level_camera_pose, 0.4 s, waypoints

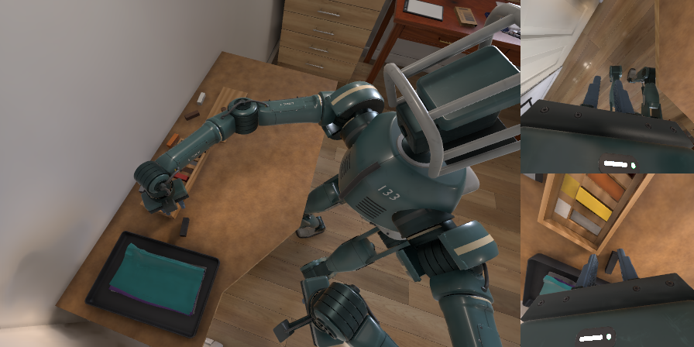R -233 737 274, 0 100 1, 88 0 47, 36. L 140 627 -3, 0 100 0, -16 0 99, 24. Base. Camera 808, 4 88 48, 100 -5 0
R442684318500600501588500547036 L535657249500600500484500599024 B500500500

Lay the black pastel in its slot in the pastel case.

R446686310500600501600500508036
